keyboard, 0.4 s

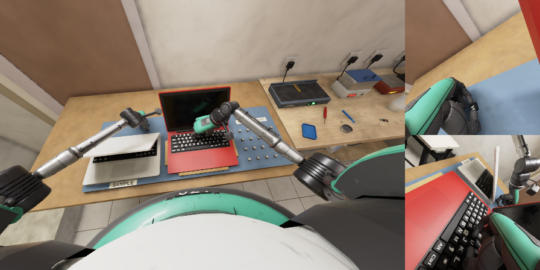R -1 579 355, -1 99 13, -99 0 -13, 10, tips 18 28 107, 18 63 108, 6 44 66, -10 42 58, -22 41 53. L -296 602 433, 0 100 1, 41 1 -91, 5, tips 17 -31 107, 18 -59 109, 6 -43 74, -10 -40 67, -22 -39 60. Base. Head -7 58. Camera 1465, 0 85 53, 100 0 0

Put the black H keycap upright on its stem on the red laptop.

R> d11 r6 w2 i1 l2 z18 thumb -1 -7 0 index -1 9 0 middle 0 1 5 ring 0 0 3 little 0 1 3 L> x5 thumb 0 -2 -2 index 1 2 -2 middle 0 1 -3 ring 1 0 -4 little 1 0 -3
